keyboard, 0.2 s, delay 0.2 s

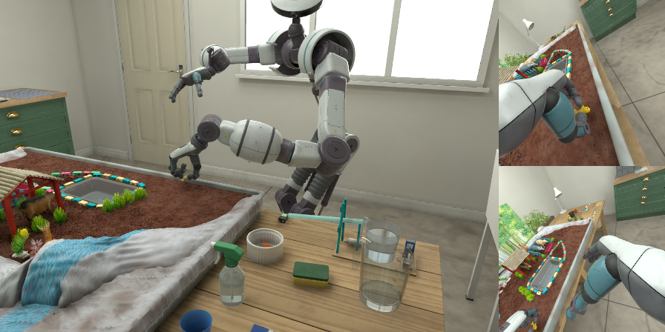R -286 273 1651, -14 64 -75, -94 16 31, 119, tips 21 -14 152, 30 130 154, 6 130 155. L -248 537 1291, -2 100 0, 97 2 -25, 7, tips 24 -37 133, 27 -75 135, 9 -55 84. Camera 1381, 0 35 94, 100 0 0

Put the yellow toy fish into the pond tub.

L> a24 r20 s4 k3 e1 j1 x7
